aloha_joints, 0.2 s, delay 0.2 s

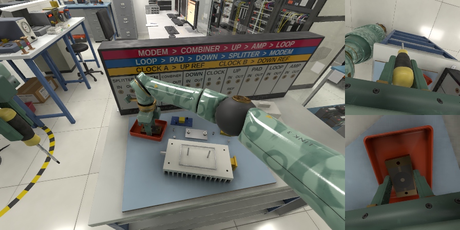R joints 85 -5 -83 50 -138 106 128, 561 34 32, -1 0 -100, 96 -29 -1, 44. L joints 159 57 -135 119 152 -102 173, 394 291 264, 0 0 -100, 100 4 0, 29. Torso joints 303. Base. Head -7 44. Camera 161 -10 492, 71 -9 -70, -12 -99 0
[2.770, 0.989, -2.356, 2.084, 2.649, -1.782, 3.012, 0.26, 1.482, -0.088, -1.456, 0.876, -2.417, 1.846, 2.237, 0.40, 0.303, 0.000, 0.000, 0.000, -0.124, 0.770]

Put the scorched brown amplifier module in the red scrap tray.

[2.772, 0.988, -2.356, 2.084, 2.651, -1.784, 3.013, 0.00, 1.479, -0.087, -1.456, 0.879, -2.418, 1.844, 2.239, 0.54, 0.303, 0.000, 0.000, 0.000, -0.124, 0.770]
